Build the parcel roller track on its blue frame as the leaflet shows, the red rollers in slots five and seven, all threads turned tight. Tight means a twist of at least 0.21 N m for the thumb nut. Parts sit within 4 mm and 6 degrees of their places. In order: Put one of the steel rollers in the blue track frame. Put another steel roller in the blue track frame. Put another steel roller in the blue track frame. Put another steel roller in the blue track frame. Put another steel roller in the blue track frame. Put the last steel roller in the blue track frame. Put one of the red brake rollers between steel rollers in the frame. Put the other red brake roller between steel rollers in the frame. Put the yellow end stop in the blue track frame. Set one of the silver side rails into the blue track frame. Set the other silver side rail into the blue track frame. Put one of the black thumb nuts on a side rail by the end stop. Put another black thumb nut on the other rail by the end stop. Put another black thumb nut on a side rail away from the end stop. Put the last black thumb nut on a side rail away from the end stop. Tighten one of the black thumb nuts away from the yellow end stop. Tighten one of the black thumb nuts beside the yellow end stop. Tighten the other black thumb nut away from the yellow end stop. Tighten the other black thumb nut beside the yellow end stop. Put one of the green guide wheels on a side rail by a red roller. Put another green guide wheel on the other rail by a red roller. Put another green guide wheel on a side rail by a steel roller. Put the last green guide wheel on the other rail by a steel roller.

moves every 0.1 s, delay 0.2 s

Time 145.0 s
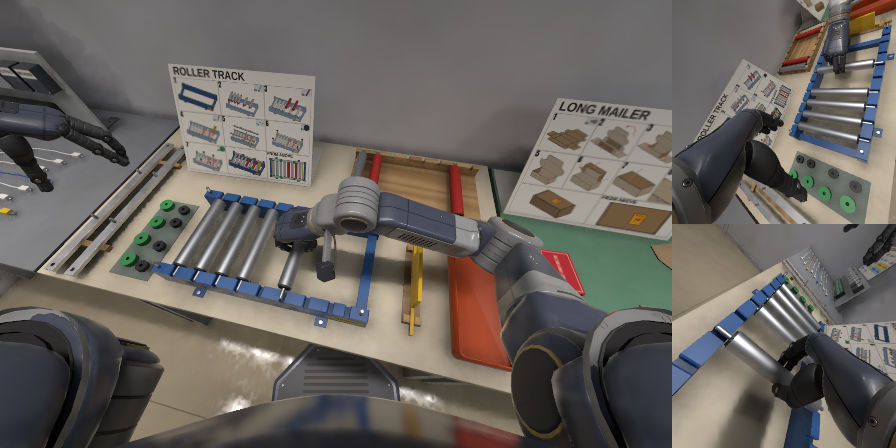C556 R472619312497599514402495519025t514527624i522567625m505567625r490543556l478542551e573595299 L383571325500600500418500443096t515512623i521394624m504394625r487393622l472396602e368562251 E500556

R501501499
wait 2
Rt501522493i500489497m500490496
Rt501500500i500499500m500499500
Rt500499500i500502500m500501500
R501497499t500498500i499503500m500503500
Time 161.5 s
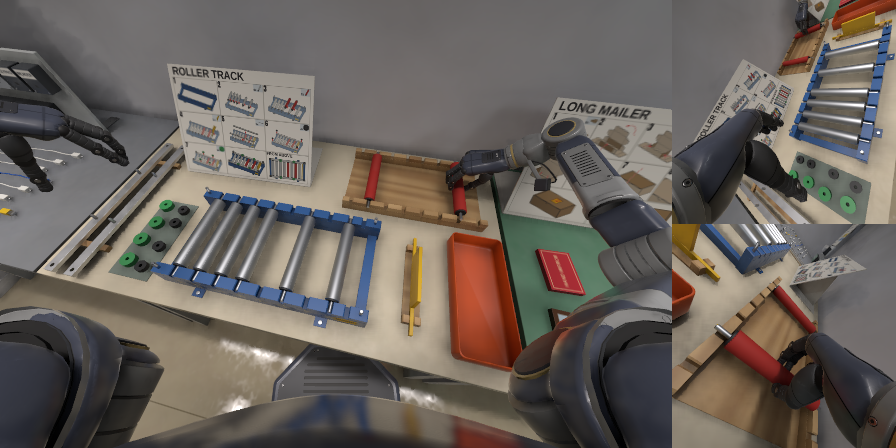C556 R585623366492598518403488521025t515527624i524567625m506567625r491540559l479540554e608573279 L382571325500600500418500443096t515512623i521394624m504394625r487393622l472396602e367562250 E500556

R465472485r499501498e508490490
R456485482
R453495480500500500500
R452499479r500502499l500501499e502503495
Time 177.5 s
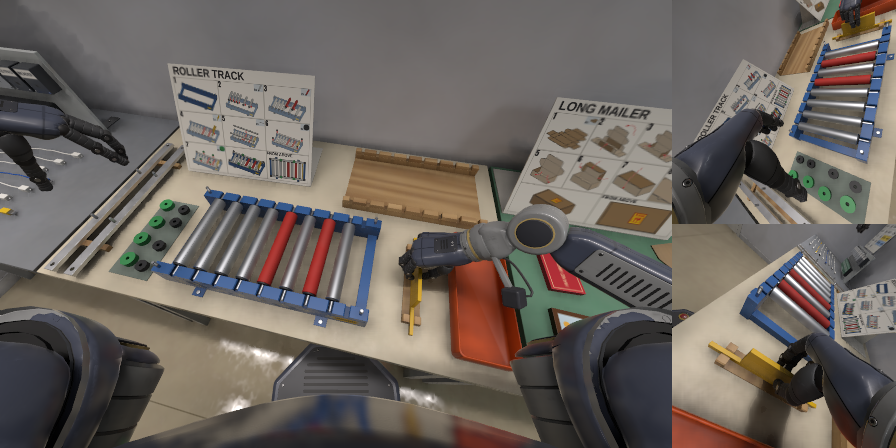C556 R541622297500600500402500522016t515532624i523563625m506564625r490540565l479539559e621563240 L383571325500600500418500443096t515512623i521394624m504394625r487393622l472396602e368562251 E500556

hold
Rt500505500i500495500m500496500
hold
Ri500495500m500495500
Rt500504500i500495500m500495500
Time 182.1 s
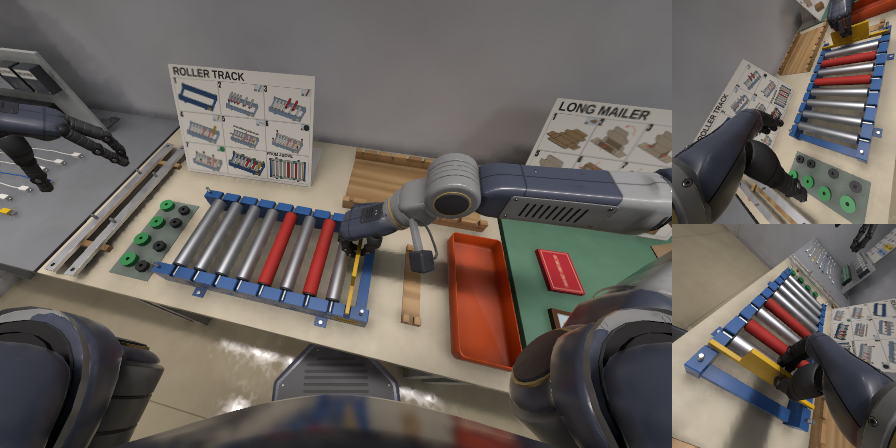C556 R506609305503600502402502520003t516537624i524556625m506556625r490543556l478542551e607545286 L383571325500600500418500443096t515512623i521394624m504394625r487393622l472396602e368562251 E500556

R501507499
R501504499
hold
hold
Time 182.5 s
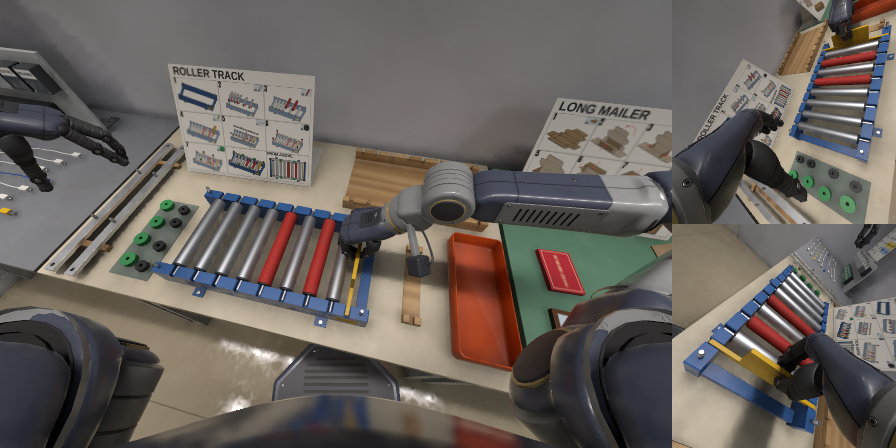C556 R506612305503600502402502520003t516537624i524556625m506556625r490543556l478542551e606546287 L383571325500600500418500443096t515512623i521394624m504394625r487393622l472396602e368562251 E500556

hold
Li501500500r500508501l500501501
Li502500500m501500500r500538496l502520507
Lm502500500r502563471l505552499
Li502500500r502555450l507563472
Lr502528451l505543452
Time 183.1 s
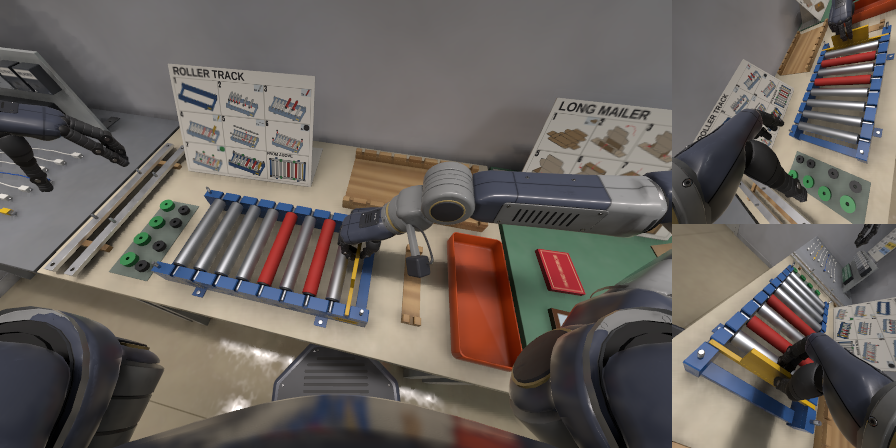C556 R506612305503600502402502520003t515537624i524556625m506556625r490543556l478542551e606547287 L383571325500600500418500443096t515512623i522395624m504394625r487417621l473407607e368562251 E500556

Lr501505472
Ll500500481
Lr500500497
Rt501507498i499497499m500497498 Lr500500498l501500498
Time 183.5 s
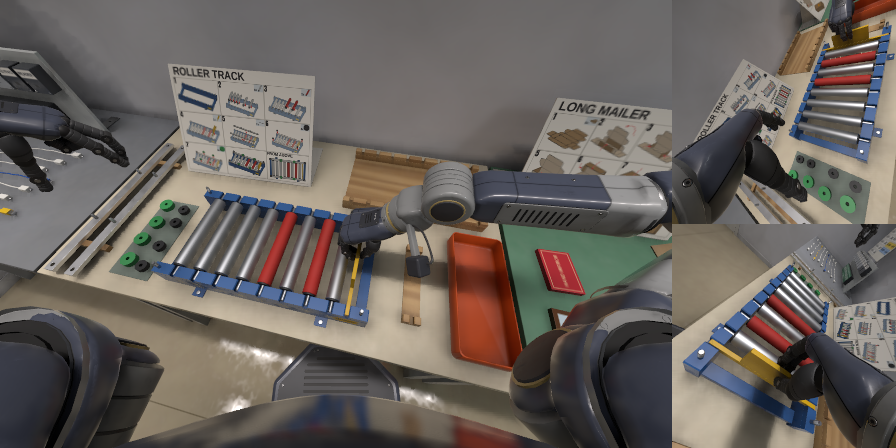C556 R506612305503600502402502520003t515537624i524556625m506556625r490543556l478542551e606547287 L383571325500600500418500443096t515512623i524395624m506394625r490460569l478461563e368562251 E500556

Rt501500500i500499500m500499500
Rt500498500i500502500m500502500
Rt500497500i500503500m500503500
R501494499t500497500i500504500m500504500
R501483499t500493500i500508500m500508500r500499502l500499501
R500474499t500492500i500508500m500509500r500497503l501497503
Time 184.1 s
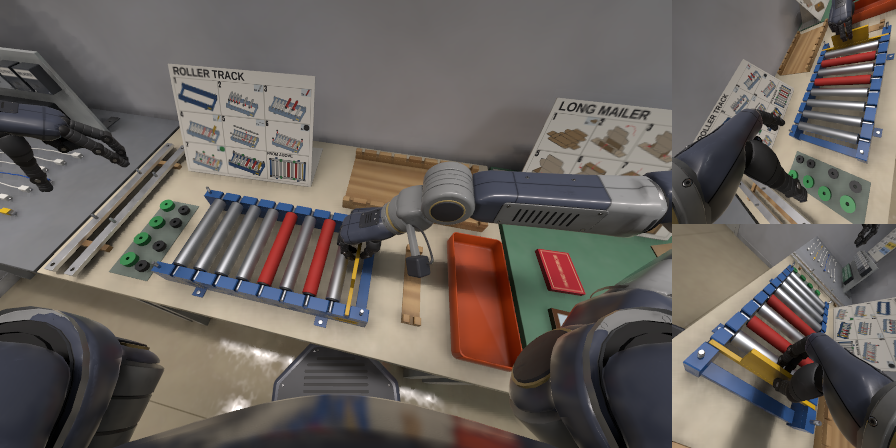C556 R506612305503600502402502520008t515535625i524558625m506558625r490543556l478542551e606547287 L383571325500600500418500443096t515512623i524395624m506394625r490460566l479461560e368562251 E500556

R500469499r500498506l501498506e501484496
R501470499r500499504l501499504e499489497
R501476499r500500503l500500503e501502499
R501485500r500500502l500500502e500510502
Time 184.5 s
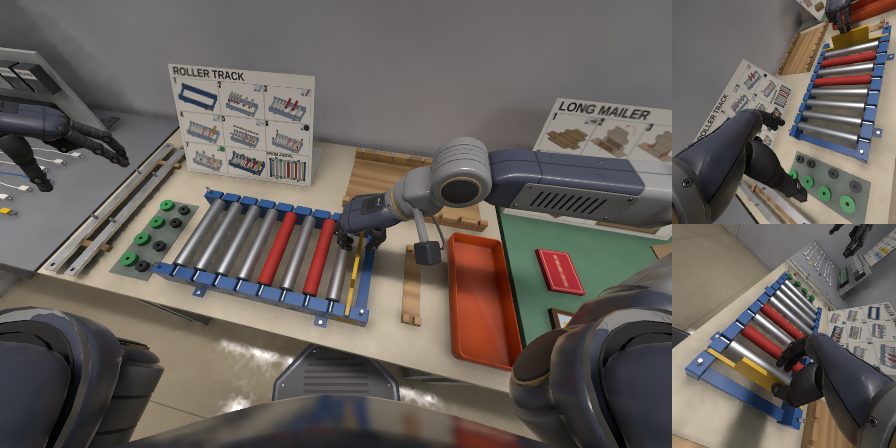C556 R506600305503600502402502520025t515527625i524566625m506567625r490540560l479540555e607542285 L383571325500600500418500443096t515512623i524395624m506394625r490460566l479461560e368562251 E500556

R501494500r500500502
Rr500500502l500500502
Rr500500502
Rr500500502
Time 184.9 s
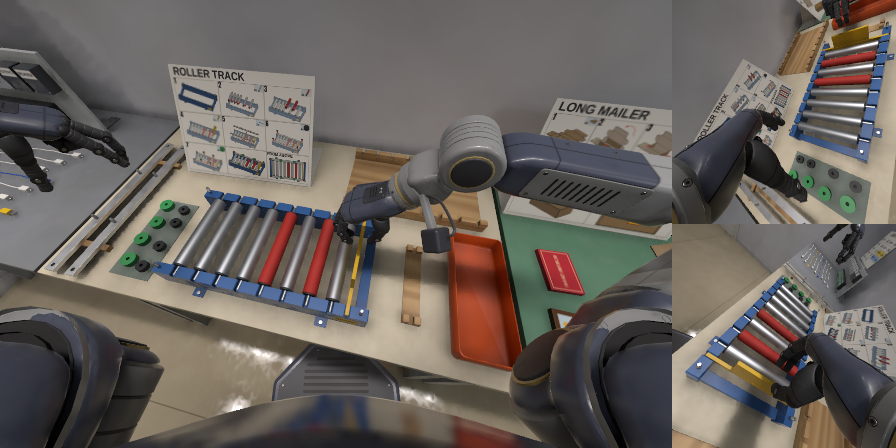C556 R506595305503600502402502521026t515526625i524567625m506568625r490541563l478540558e607543285 L382571325500600500418500443096t515512623i524395624m506394625r490460566l479461560e368562251 E500556

Rr500500502l501500501
hold
Re500509502
Re500515503
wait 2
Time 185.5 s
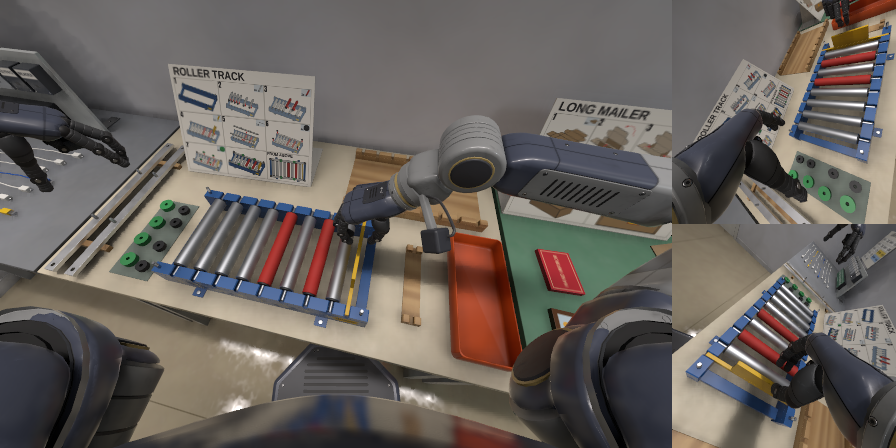C556 R506595305503600502402502520026t515526625i524567625m506568625r490541566l479540559e607545286 L383571325500600500418500443096t515512623i524395624m506394625r490460566l479461560e368562251 E500556

hold
B500502499
B499508497
R500499499 B499518493
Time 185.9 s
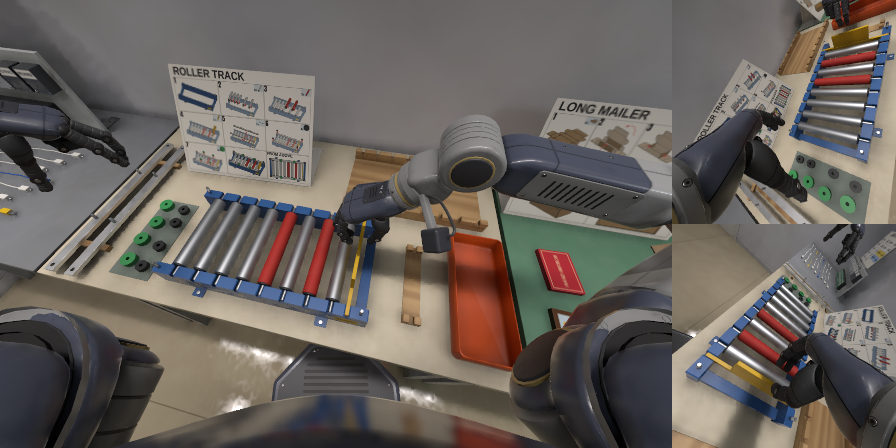C556 R506595305503600502402502520026t515526625i524567625m506568625r490541566l479540559e607547286 L383571325500600500418500443096t515512623i524395624m506394625r490460566l479461560e368562251 E500556

B498529488
B497539484
B497547480
B497554478
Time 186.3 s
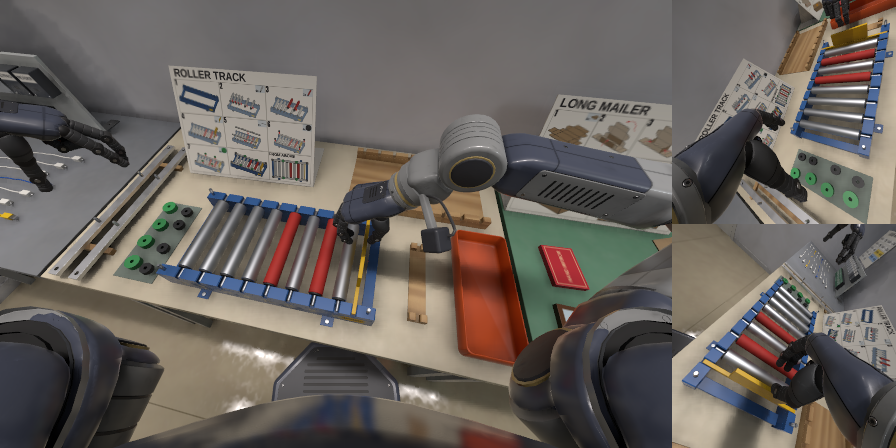C556 R506595305502600502402502520026t515526625i524567625m506568625r490541566l479540559e605547286 L382570325499600500418500443096t515512623i524395624m506394625r490460566l479461560e366562251 E500556

B497558476
B497561474
B497562474
B496561474
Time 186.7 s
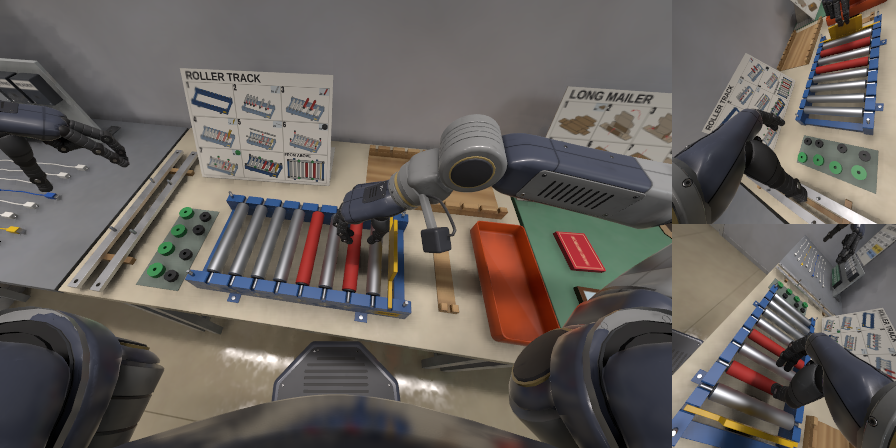C556 R506595305503600502402502520026t515526625i524567625m506568625r490541566l479540559e607547286 L382571325500600500418500443096t515512623i524395624m506394625r490460566l479461560e368562251 E500556

B497558476
B497554478
B497547480
B497539483
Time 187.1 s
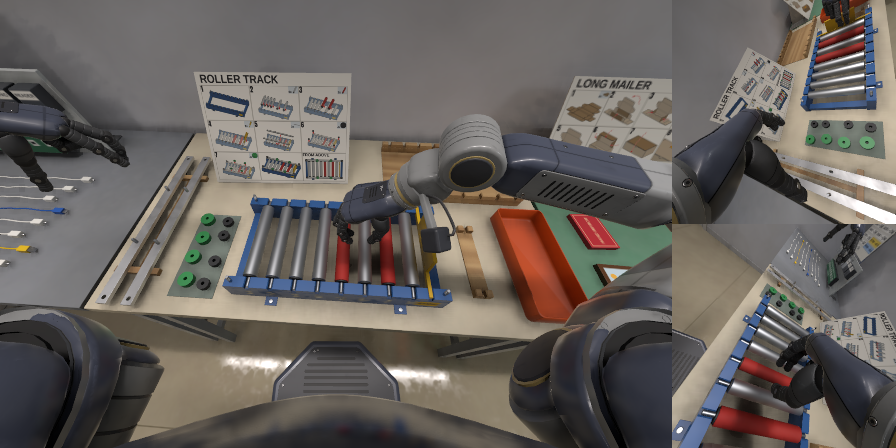C556 R506595305503600502402502520026t515526625i524567625m506568625r490541566l479540559e607547286 L383571325500600500418500443096t515512623i524395624m506394625r490460566l479461560e368562251 E500556

B498530488
B499519492
B500509496
hold
